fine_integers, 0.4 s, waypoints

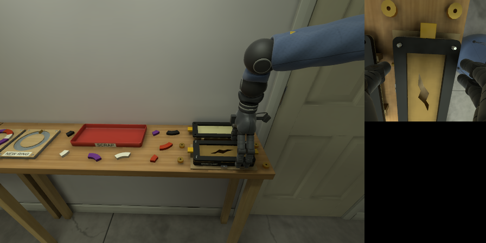R 650 -201 929, -2 0 -100, -100 0 2, 124, tips 0 -74 177, 15 72 178, -15 73 178. Base. Head 2 35. Camera 144 -2 1414, 82 3 -58, 3 -100 0
64989,-20052,92928,22060,-22147,-296,12393,0,-7409,17690,1517,7205,17815,-1517,7264,17802,0,0,0,347,6118

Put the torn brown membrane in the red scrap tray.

64980,-20060,92750,22057,-22145,-299,10930,0,-6768,17690,1517,6296,17807,-1517,6355,17795,5,-4,0,331,6130
